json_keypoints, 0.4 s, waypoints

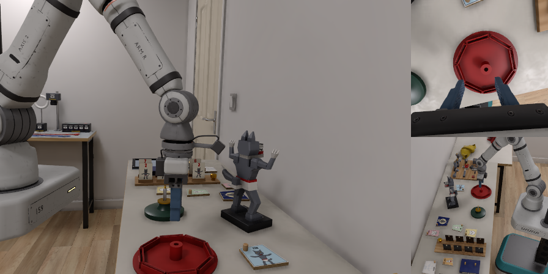R 505 -86 108, 0 0 -100, 8 -100 0, 55. Camera 579 -691 351, -3 99 -13, 100 3 5
{"arm": {"points": [505.3, -86.5, 228.1, 502.5, -48.5, 108.3, 508.2, -123.6, 108.0]}}

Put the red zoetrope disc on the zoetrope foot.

{"arm": {"points": [510.1, -102.2, 190.1, 506.8, -64.4, 70.2, 513.0, -139.4, 70.0]}}
